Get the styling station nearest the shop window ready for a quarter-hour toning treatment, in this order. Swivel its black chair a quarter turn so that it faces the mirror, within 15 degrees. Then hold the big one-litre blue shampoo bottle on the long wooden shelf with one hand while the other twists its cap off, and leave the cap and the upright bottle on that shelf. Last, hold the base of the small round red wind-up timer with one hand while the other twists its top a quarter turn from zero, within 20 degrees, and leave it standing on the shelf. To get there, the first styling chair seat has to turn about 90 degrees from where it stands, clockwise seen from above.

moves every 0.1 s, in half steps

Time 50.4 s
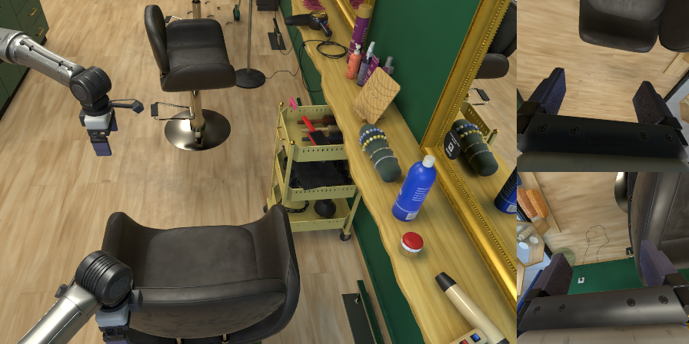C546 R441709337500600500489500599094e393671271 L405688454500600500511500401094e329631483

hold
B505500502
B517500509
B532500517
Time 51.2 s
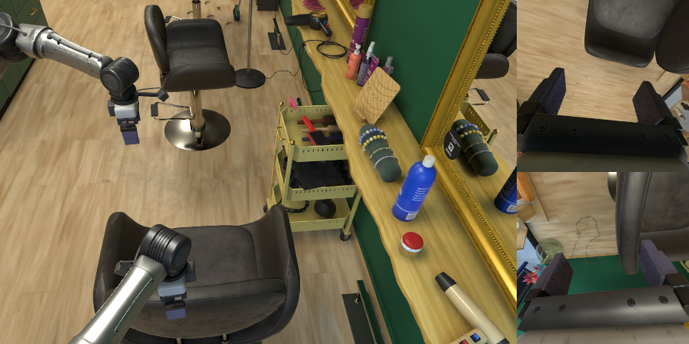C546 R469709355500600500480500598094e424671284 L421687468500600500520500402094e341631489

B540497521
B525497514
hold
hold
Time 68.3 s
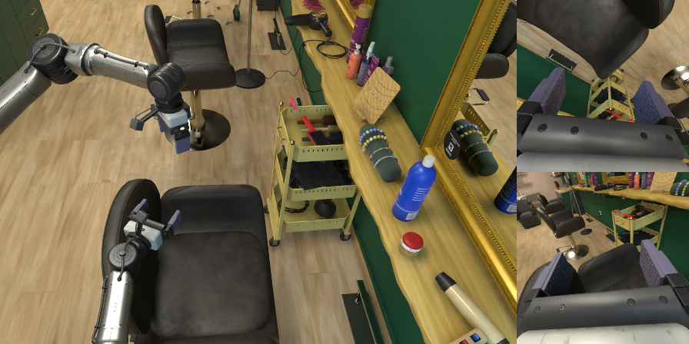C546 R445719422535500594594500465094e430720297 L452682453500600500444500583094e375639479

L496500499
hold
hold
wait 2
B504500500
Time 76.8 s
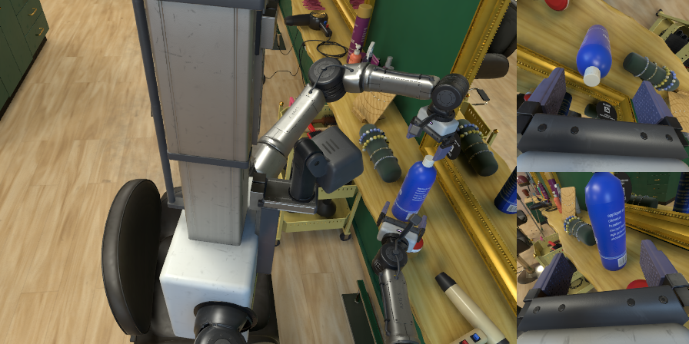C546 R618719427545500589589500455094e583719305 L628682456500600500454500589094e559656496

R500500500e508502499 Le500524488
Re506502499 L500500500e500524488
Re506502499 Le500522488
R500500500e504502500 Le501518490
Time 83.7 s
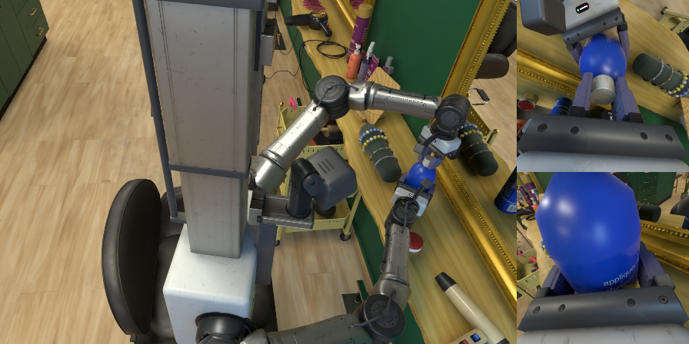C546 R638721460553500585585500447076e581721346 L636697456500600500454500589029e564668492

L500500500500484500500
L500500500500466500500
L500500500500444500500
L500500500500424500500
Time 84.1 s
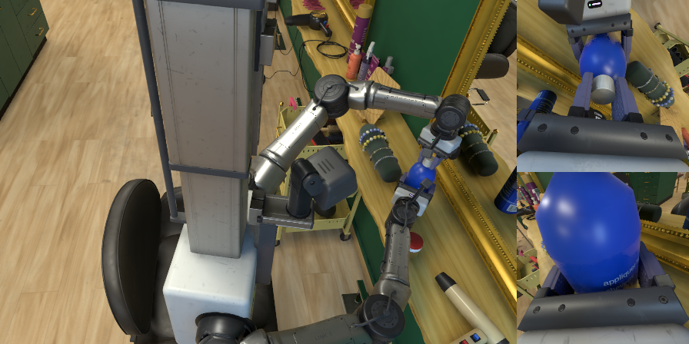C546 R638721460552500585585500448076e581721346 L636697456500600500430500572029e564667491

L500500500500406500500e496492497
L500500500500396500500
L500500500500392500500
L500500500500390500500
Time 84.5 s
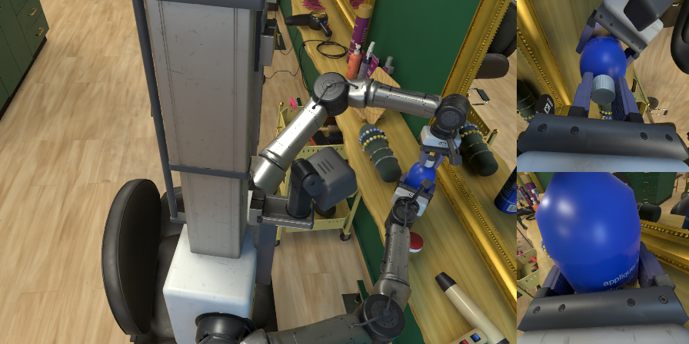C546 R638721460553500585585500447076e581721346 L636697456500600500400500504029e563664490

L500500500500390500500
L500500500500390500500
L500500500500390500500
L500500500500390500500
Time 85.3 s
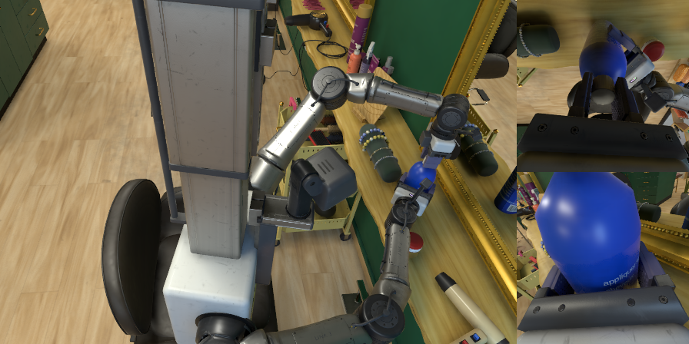C546 R638721460553500585585500447076e581721346 L636696456500600500498500400029e560656486

L500500500500390500500
L500500500500390500500e502504502
L500500500500390500500
L500500502500390500500e502502502
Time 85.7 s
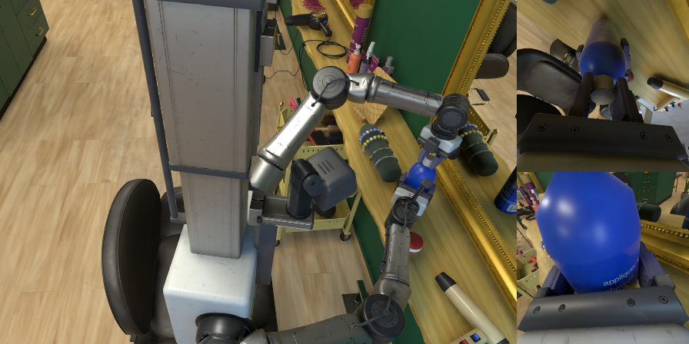C546 R638721460553500585585500447076e581721346 L636696456500600500570500429029e560656485

L500500500500390500500e502500500
L500500502500390500500e502504502
L500500500500390500500e502500500
L500500502500392500500e502502502
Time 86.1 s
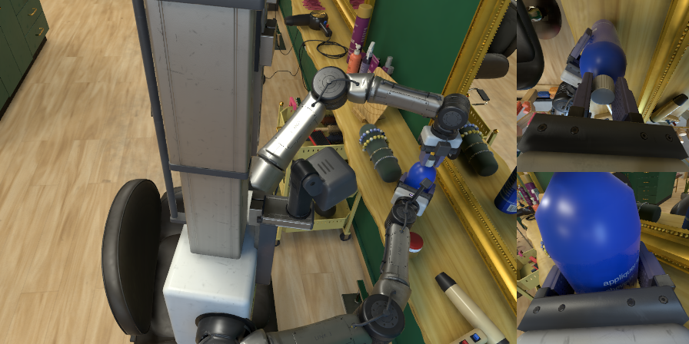C546 R638721460553500585585500447076e581721346 L636696456500600500600500501029e560656486

L500500502500402500500e502502502
L500498502500414500500
L500496500500434500500
L500494500500452500500
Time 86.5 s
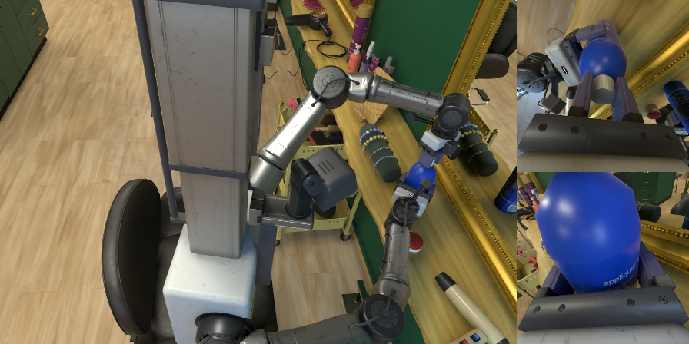C546 R638721460553500585585500447076e581721346 L636696456500600500584500554029e560655485

L500492500500468500500
L500492500500478500500
L500494500
hold
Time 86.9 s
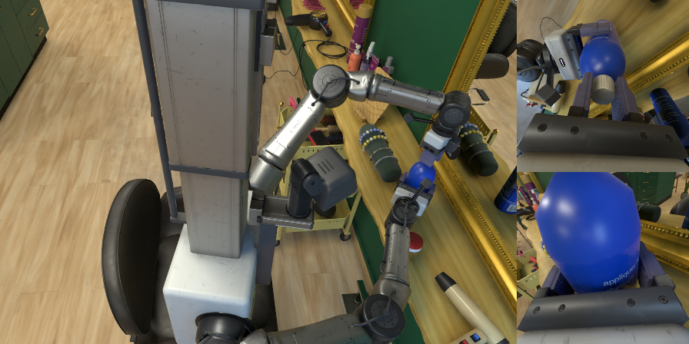C546 R638721460553500585585500447076e581721346 L636694456500600500576501565029e559653484

L500500500500500500500
hold
R500500500500500500518 L500496500
L500476500
L498456502500502500500
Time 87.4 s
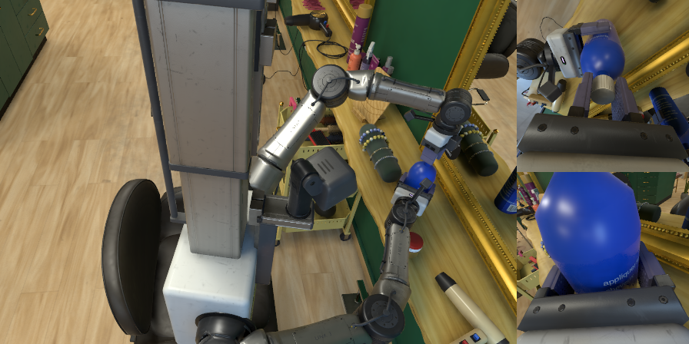C546 R638721460553500585585500447076e581721346 L636691456500600500576501565029e559653483

L488456514500512500500
L477470529500524500500
L467488542500532500500
R498500498 L464498547500536500500
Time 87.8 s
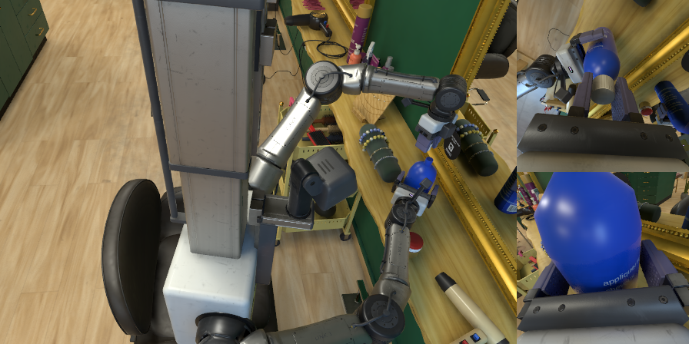C546 R638721460553500585585500447094e581721346 L630686463500600500586500550029e555652486

R487500479 L462504549500538500500
R475500459 L464504547502540502500
R460500435 L465510543500540502500e473530546
R449502418 L470516538500540500500
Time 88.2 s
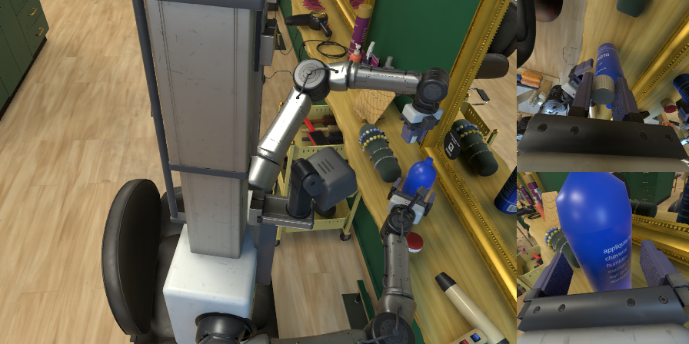C546 R632721450553500585585500447094e584721335 L623687472500600500597500523029e548657496

R450502407 L474526535500538500500
R454500403 L476534531500538500500
R463498400 L479548525500540500500
R469500395e493506392 L484560520500540500500
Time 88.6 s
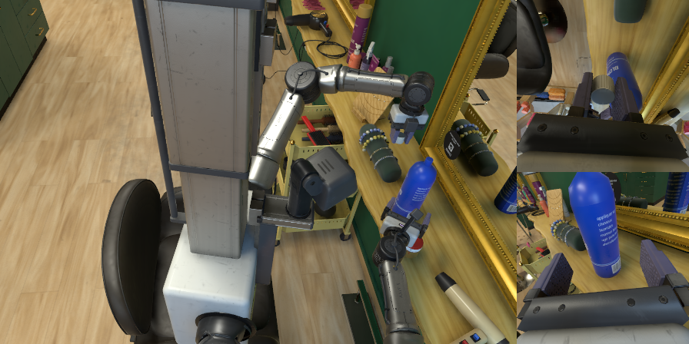C546 R623721429553500585585500447094e586721312 L618696478500600500600500494029e543665505

R475500394e487504393 L492574513500538500500
R477500394e481502394 L497584506500538502500
R477500398e475498400 L498592502500540502500
R480498404e470500405 L500592500500540500500
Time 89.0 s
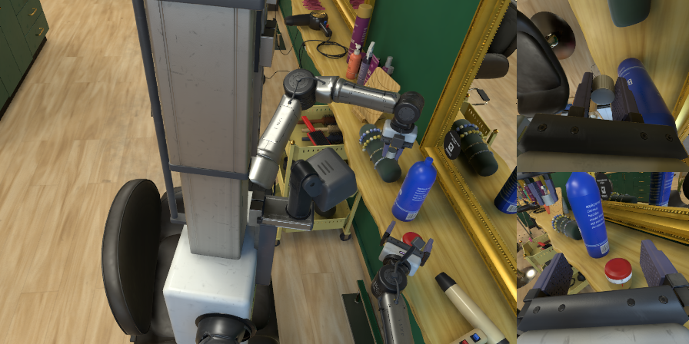C546 R618721407553500585585500447094e582722290 L617714480499600500594501466029e542674510

R485498425e473502427 L500592500500538498500
R490500449 L500592500500538500500
R495500476 L500592500500538500500
R499500492 L500592502500540500500
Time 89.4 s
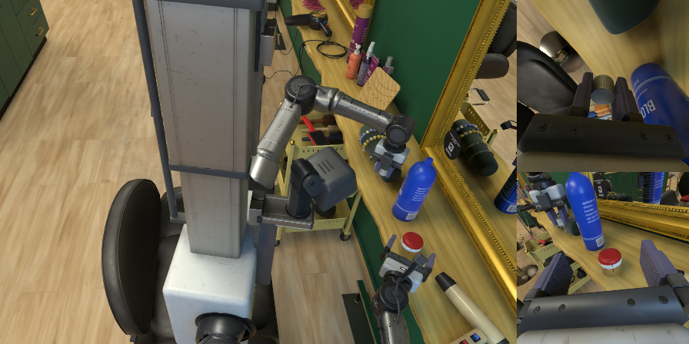C546 R616721398553500585585500447094e578722278 L617734480499600500581501441029e543682513

L500588502500538500500
L500580500500534500500
L500564500500524498500
L500548500500514498500e504520503
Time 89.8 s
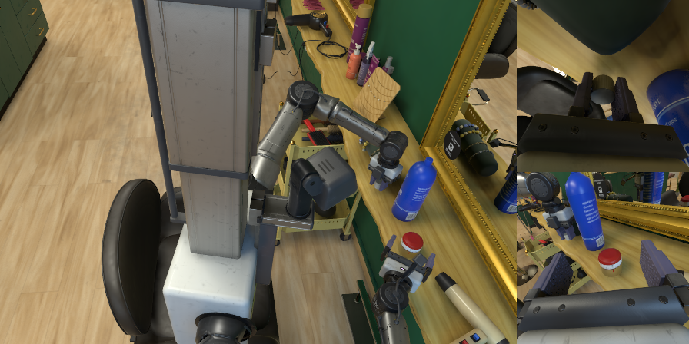C546 R616721398553500585585500447094e578722278 L617749480500600500566500425029e545687514

L500538500e506516501
L500532500e504512501
L500518500
L500506500
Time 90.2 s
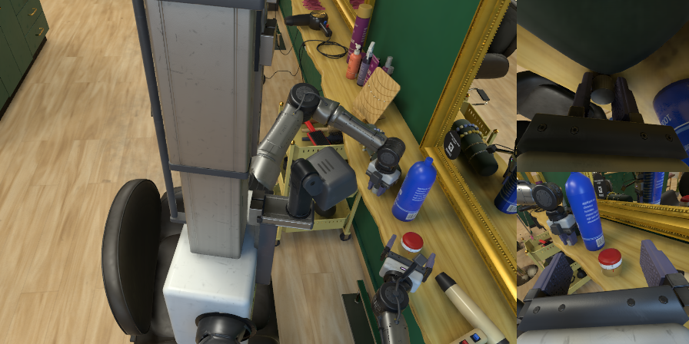C546 R616721398553500585585500447094e578722278 L617754480500600500565500424029e546690515

L500502500
hold
L500502500500500500517
hold
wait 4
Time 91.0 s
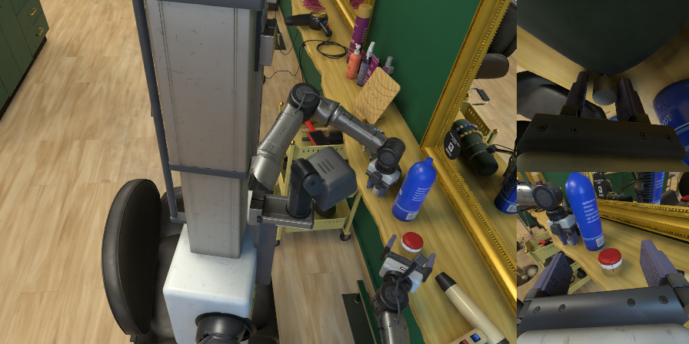C546 R616721398553500585585500447094e578722278 L617755480500600500565500424044e546690515

hold
hold
R498500498 L500496500
R495500489 L500478500
R489500479 L500454498
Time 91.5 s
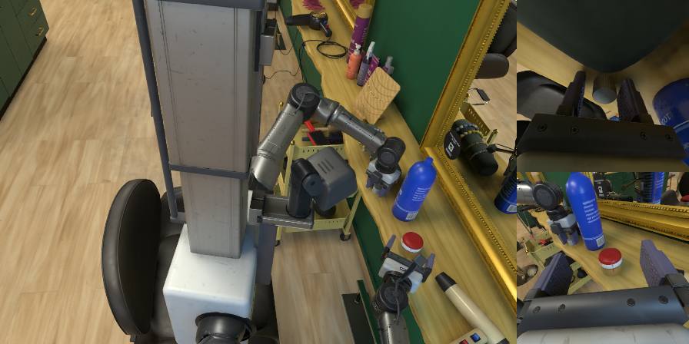C546 R616721397553500585585500447094e577722277 L617753480500600500565500424046e545689515

R489500475 L498428496
R490500481 L492414487
R495500489 L479424464500502500500
L464444438500504500500
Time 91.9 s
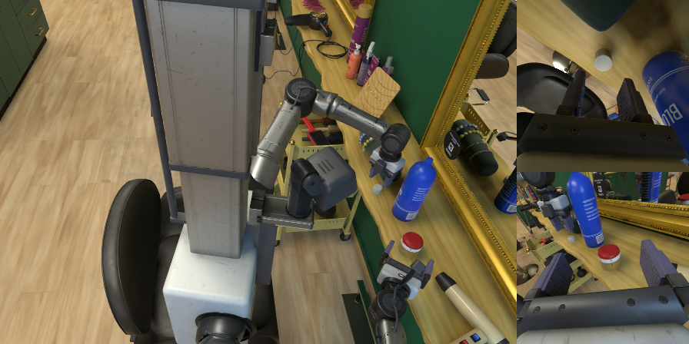C546 R614721393553500585585500447094e575722273 L615737476501600500565500424046e543684514

L454468421500504500500e499482494
L449482412500504502500e507480489
L452490407500506502500e516474482
L462490406500508500540
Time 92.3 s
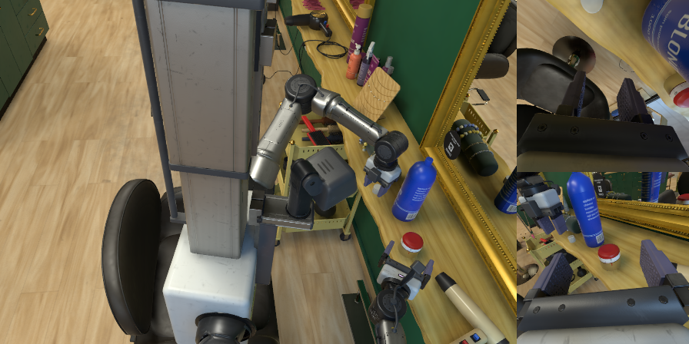C546 R614721393553500585585500447094e575722273 L605732458500600501562501422046e544679512

R500500500 L489494409498516500540
L519496411498526500540
L548498419498534500540
L565500427498536500539
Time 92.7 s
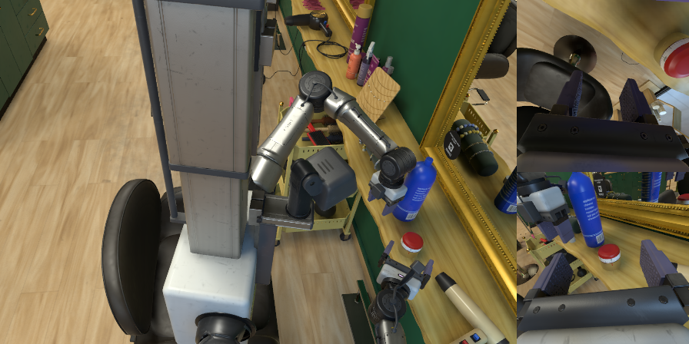C546 R613721393553500585585500447094e575722273 L608731440500600501548500412058e555670501

L574502432500536500500
L574500434500536500500e570494429
L569500437498534500500e562504436
L562502444498530500500e553506441
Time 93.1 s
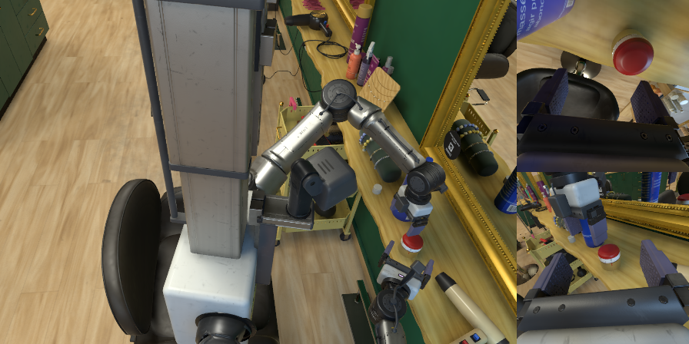C546 R614721393553500585585500447094e575722273 L623731426500600500524500403088e570668486

L547502458500524500500e538504453
L531500472500516498500
L515500488
L506500497500502500500
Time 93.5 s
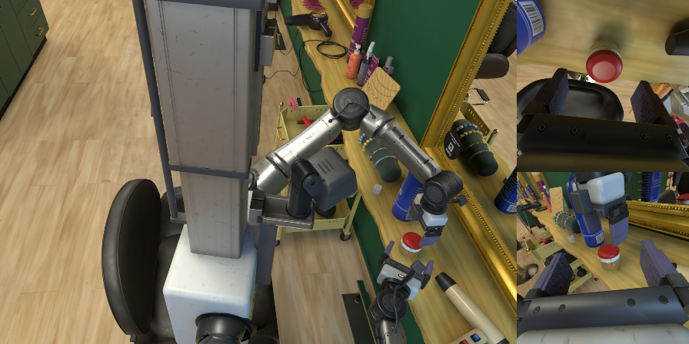C546 R614721393553500585585500447094e575722273 L630731420500600500512500401088e576668478

hold
hold
L498518498500500500492
L498538496
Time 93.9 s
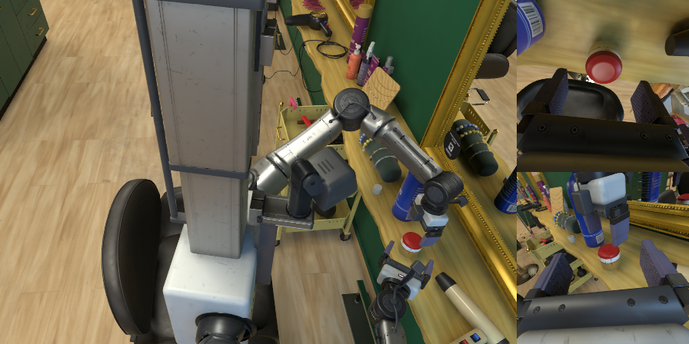C546 R614721393553500585585500447094e575722273 L630732419500600500511500401088e576669478

L498552496
L498552496
L498546498
L500536500
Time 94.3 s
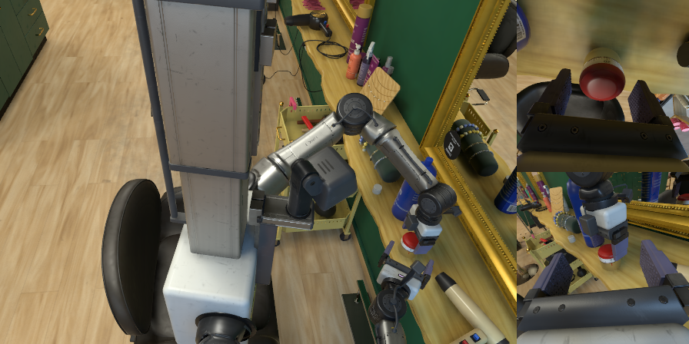C546 R614721393553500585585500447094e575722273 L630742419500600500511500401080e578672477

L500520500
L500508500
hold
L500500502500500500460
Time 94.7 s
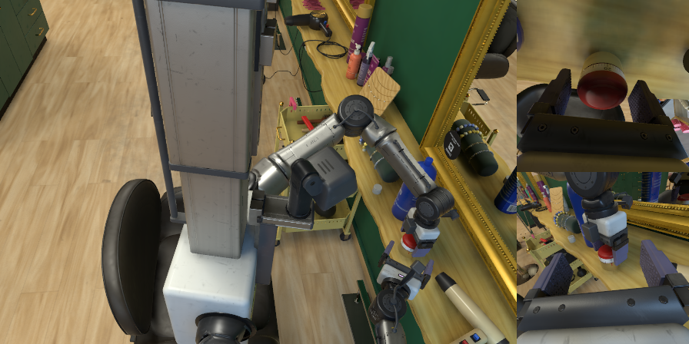C546 R614721393553500585585500447094e575722273 L630745419500600500511500401080e579673477

L500498500500500500460
L500498500500500500460
L500500500500500500460
L500500500500500500460
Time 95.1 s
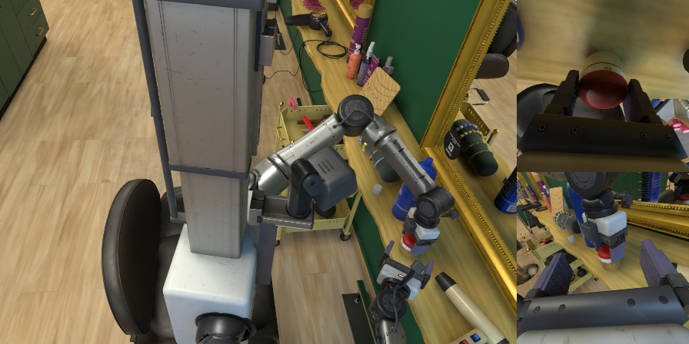C546 R614721393553500585585500447094e575722273 L630745419500600500511500401061e579673477

L500500500500500500460
L500500500500500500490
L500500500500500500490
L500500500500500500490
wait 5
L500476500
L500446500
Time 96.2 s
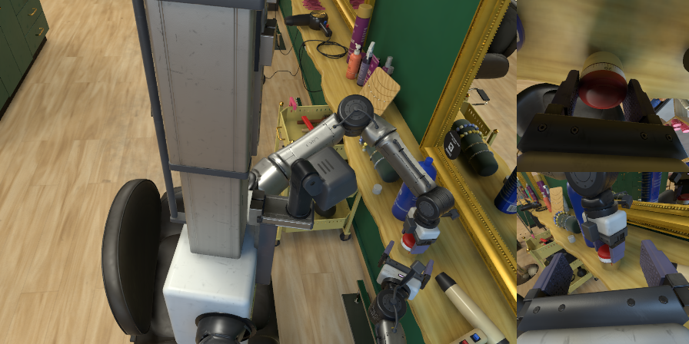C546 R613721393553500585585500447094e575722273 L630744419499600500511500401061e579673477

L502414500500498498500e480472504
R502500504500500500491 L500398500500494500500
R512500519 L500396500500486500500
R523500537 L500406500500478500500
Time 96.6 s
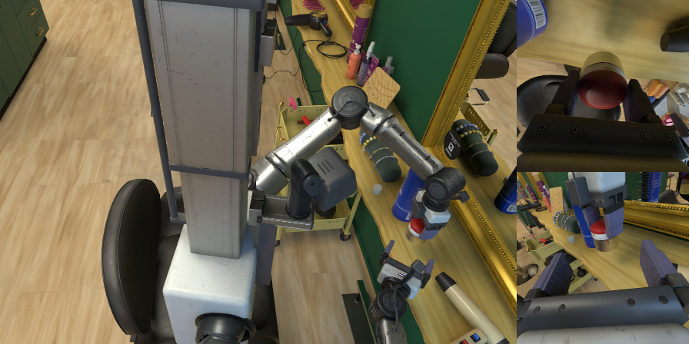C546 R614721394553500585585500447094e576722274 L630724419500600500516500401061e574665477

R536500560 L502430502500478500500
R545500573 L502452502500482500500
R548500575 L500476500
R545498567
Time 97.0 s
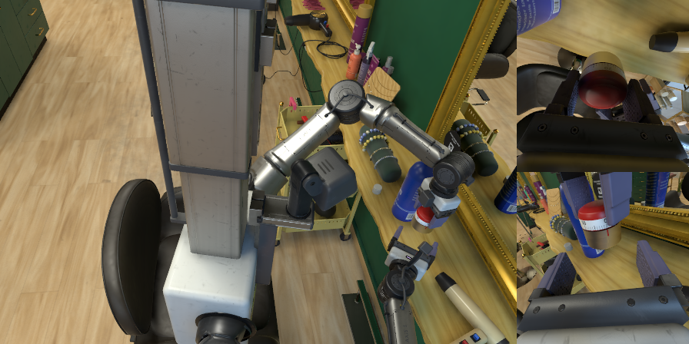C546 R623721408553500585585500447085e582722289 L630713419500600500529500404061e572660476

R538498560
R533500552
R528500543
R522500531
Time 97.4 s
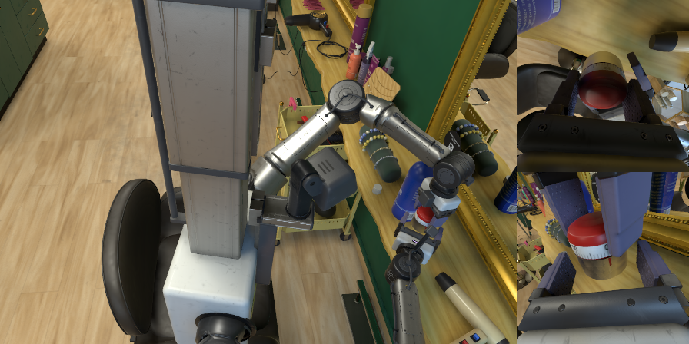C546 R630721420553500585585500447085e585722301 L630713419500600500528500404061e572660476

R512500517 L500498500
R505500505
hold
R500500500500500500460
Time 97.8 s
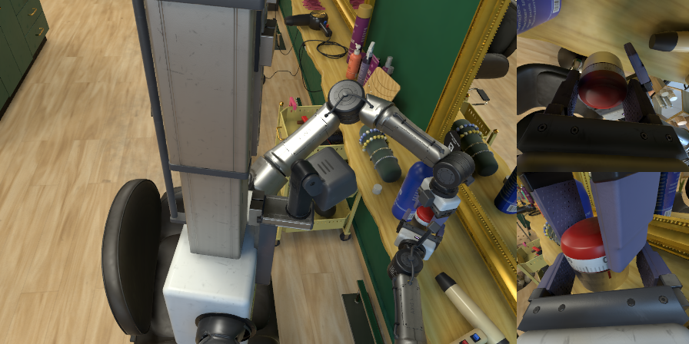C546 R632721422553500585585500447085e585721304 L630713419500600500528500404061e571660476

R498500500500500500460
R500500500500500500460
R500500500
R500500500500500500460
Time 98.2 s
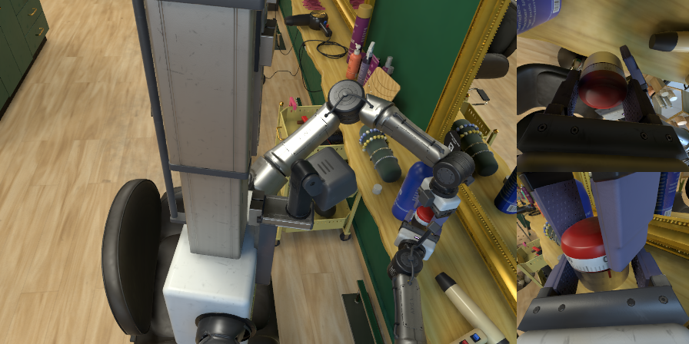C546 R632721422553500585585500447067e585721304 L630713419500600500528500404061e571660476

R500500500500500500460
R500500500500500500460
R500500500500500500490
R500500500500500500490
R500500500500500500490
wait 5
L500498500500512500500
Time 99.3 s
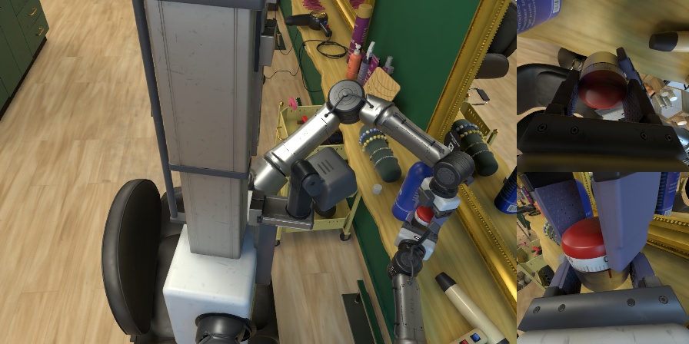C546 R632721422553500585585500447061e585721304 L630713419500600500528500404061e571660476

L500498500500528500500
L500500500500546500500
L500500500500558500500
L500500500500570500500e509520509
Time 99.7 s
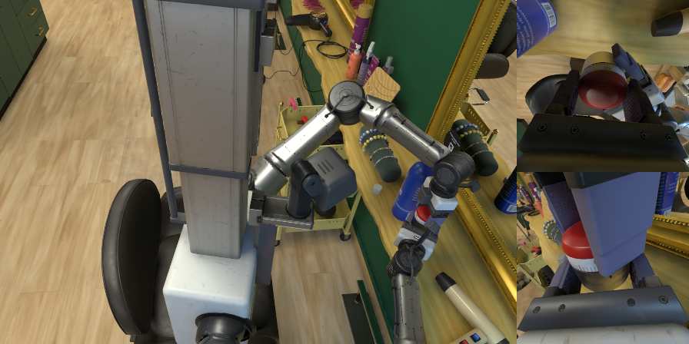C546 R632721422553500585585500447061e585721304 L630713419500600500499500400061e572662477

L500498500500578500500
L502498500500580500500
L502498500500580500500
L500500500500582500500
